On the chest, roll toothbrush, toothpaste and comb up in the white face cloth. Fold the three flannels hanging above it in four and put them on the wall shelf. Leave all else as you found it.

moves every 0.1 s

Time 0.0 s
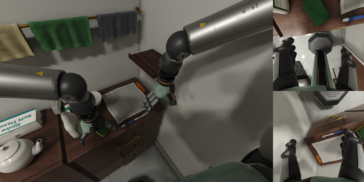C544 R534608336500600500404500473126t500425645i523574647m500574647r477574647e590494306 L462627310501600500596499527126t500576645i523426647m500426647r477426647e400522285 E484544

R500499499 L500499499
E510492
E536473
E569448
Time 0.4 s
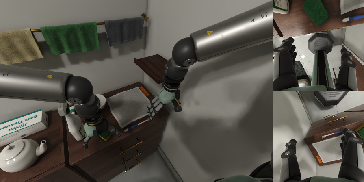C541 R542609333500600500402500481126t500425645i523574647m500574647r477574647e596495298 L468628312501600500598499519126t500576645i523426647m500426647r477426647e404523293 E489541

E595428
E602423
E590432
E559455
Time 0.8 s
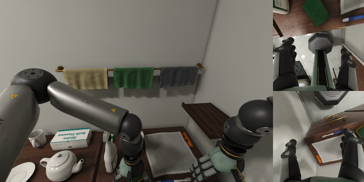C523 R580616307500600500402500522126t500425645i523574647m500574647r477574647e616502253 L504635317501600499598499479126t500576645i523426647m500426647r477426647e438529325 E512523

hold
hold
hold
hold
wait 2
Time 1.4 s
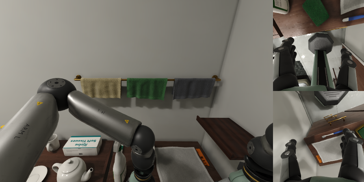C520 R585617301500600500404500528126t500425645i523574647m500574647r477574647e617503245 L510636317501600499596499472126t500576645i523426647m500426647r477426647e444531329 E516520

L497491499502500500500t500498500i500502500m500502500r500502500
L495481499505500500500t500495500i500505500m500505500r500505500
L493470500507500500500t500492500i500508500m500508500r500508500
L491463502508500500500t500490500i500509500m500509500r500509500
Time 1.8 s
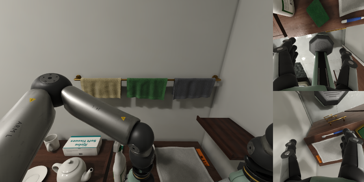C520 R585617301500600500404500528126t500425645i523574647m500574647r477574647e617503245 L508628317501600505596501472121t500571645i523431647m500431647r477431647e442525326 E516520

L489459504510500500500t500490500i500510500m500510500r500510500
L486459506510500500500t500492500i500510500m500510500r500510500e487464476
L484461509510499500500t500493500i500511500m500511500r500511500e484462472
L483463512509499500500t500494500i500511500m500511500r500511500e480472476
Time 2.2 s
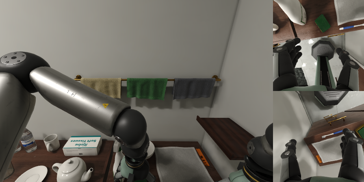C520 R585617301500600500404500528126t500425645i523574647m500574647r477574647e617503245 L503611321501598520596505473098t500560646i523444647m500444647r477444647e435510317 E516520

L481465517509498500500t500494500i500511500m500511500r500511500e478477475
L480469521508498500500t500493500i500511500m500511500r500511500e478479475
L480471524508498499500t500492499i500511500m500511500r500511500e477487480
L480473526508497499500t500491499i500505500m500505500r500505500e476495486
